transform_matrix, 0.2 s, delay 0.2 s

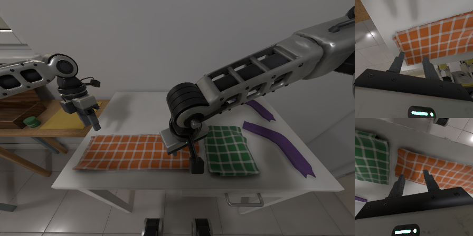R 319 -17 260, 18 0 -98, -43 90 -8, 49. L 418 323 260, -18 0 -98, -43 -90 8, 49. Base. Head 0 45. Camera 121 0 594, 71 0 -71, 0 -100 0
right matrix: -0.884 -0.430 0.184 0.319 -0.438 0.899 -0.003 -0.017 -0.164 -0.084 -0.983 0.260; gripper: 0.049
left matrix: 0.882 -0.434 -0.184 0.418 -0.442 -0.897 -0.003 0.323 -0.164 0.084 -0.983 0.260; gripper: 0.049
base: 0.000 0.000 0.000
head: 0.001 0.783

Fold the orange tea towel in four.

right matrix: -0.966 -0.039 0.254 0.318 -0.040 0.999 -0.002 0.066 -0.254 -0.012 -0.967 0.239
left matrix: 0.967 -0.044 -0.251 0.450 -0.046 -0.999 -0.001 0.239 -0.250 0.012 -0.968 0.240
base: 0.000 0.000 -0.001
head: 0.002 0.781
